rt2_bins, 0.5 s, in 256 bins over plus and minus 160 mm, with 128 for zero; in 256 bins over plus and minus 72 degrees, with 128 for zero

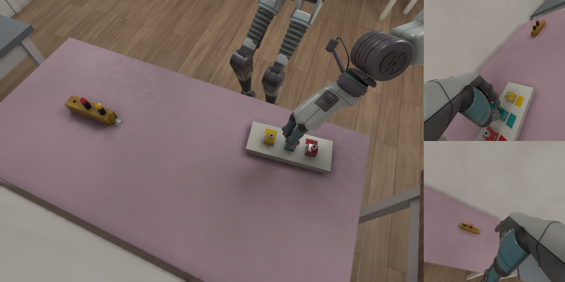R 625 -309 409, 0 0 -100, 100 0 0, 119, tips 21 -14 152, 30 130 154, 6 130 155. L 630 380 84, 4 -1 -100, -96 26 -4, 6, tips 21 -45 153, 34 -72 154, 9 -73 154. Camera 1023 396 648, -37 -29 -88, -60 80 -1

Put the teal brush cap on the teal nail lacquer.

0 128 128 128 128 128 128 0 128 128 128 128 128 128 128 128 128 128 130 128 129 128 78 255 128 128 128 128 128 128 128 128 128
